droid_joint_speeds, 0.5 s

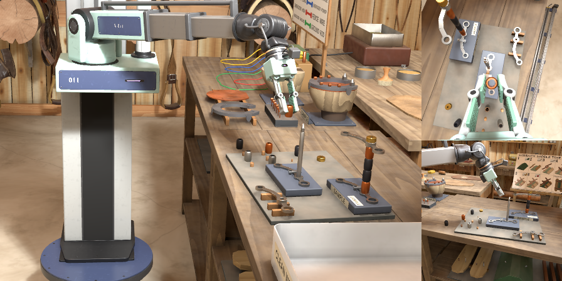R joints -40 97 153 153 -13 -67 24, 750 526 216, 52 16 -84, 30 -95 0, 20. Torso joints 663. Camera 2501 75 713, -94 13 -32, 13 99 4

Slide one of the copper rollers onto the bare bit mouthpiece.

[0.01, -0.02, 0.033, 0.033, 0.00, 0.02, -0.01, 1.00, 0.000]
